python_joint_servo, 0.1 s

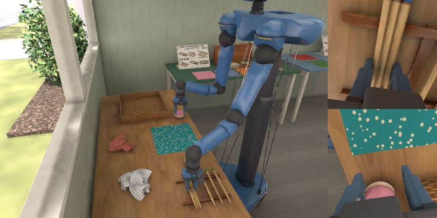R joints -4 -3 113 0 -109 -86, 410 -195 102, 0 0 -100, 100 -1 0, 60. L joints 27 28 56 0 -85 -119, 539 450 25, 0 0 -100, -100 4 0, 31. Torso joints 754. Base. Camera 843 1220 929, -19 -86 -48, -97 22 -2
right.servo_j([-0.066, -0.052, 1.965, -0.004, -1.911, -1.499])
right.gripper.move(0.060)
left.servo_j([0.472, 0.491, 0.984, 0.001, -1.477, -2.081])
left.gripper.move(0.031)
torso.move(0.754)
base.move(0.000, 0.000, 0.000)

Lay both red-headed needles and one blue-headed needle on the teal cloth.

left.servo_j([0.469, 0.478, 1.028, 0.001, -1.508, -2.077])
left.gripper.move(0.029)
